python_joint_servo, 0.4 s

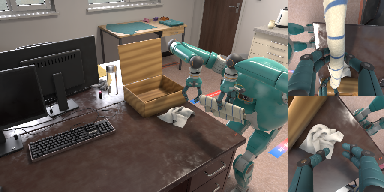R joints 129 81 -77 130 110 -89 -59, 394 -177 130, 0 0 -100, -74 68 0, 32, tips 0 -25 146, 12 24 147, -12 24 147. L joints 145 58 -78 111 -61 93 86, 412 55 215, 1 0 -100, 100 0 1, 23, tips 0 22 145, 12 -19 147, -12 -16 147. Torso joints 323. Base. Camera 1255 599 810, -48 -72 -51, -83 55 1
right.servo_j([2.251, 1.409, -1.343, 2.272, 1.919, -1.547, -1.034])
right.gripper.move(0.032)
right.move_thumb(0.000, -0.025, 0.146)
right.move_index(0.012, 0.024, 0.147)
right.move_middle(-0.012, 0.024, 0.147)
left.servo_j([2.522, 1.016, -1.370, 1.940, -1.067, 1.622, 1.494])
left.gripper.move(0.023)
left.move_thumb(0.000, 0.022, 0.145)
left.move_index(0.012, -0.019, 0.147)
left.move_middle(-0.012, -0.016, 0.147)
torso.move(0.323)
base.move(0.000, 0.000, 0.000)

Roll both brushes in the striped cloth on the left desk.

right.servo_j([2.266, 1.413, -1.361, 2.282, 1.921, -1.538, -1.183])
right.gripper.move(0.031)
left.servo_j([2.458, 0.961, -1.404, 1.974, -1.149, 1.537, 1.543])
left.gripper.move(0.008)
left.move_thumb(0.000, 0.001, 0.137)
left.move_index(0.012, -0.002, 0.140)
left.move_middle(-0.012, 0.000, 0.140)
